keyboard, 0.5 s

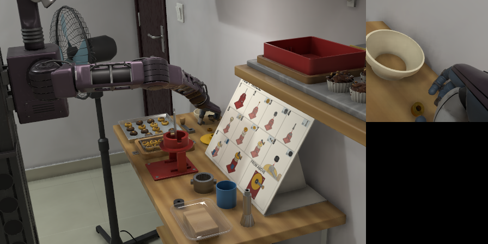R 62 635 1623, -10 98 14, 83 0 56, 22, tips 14 15 91, 13 63 92, 5 37 62, -8 34 55, -18 32 50. Base. Camera 666, -2 36 93, 100 6 0

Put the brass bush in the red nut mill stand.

> d2 f3 w1
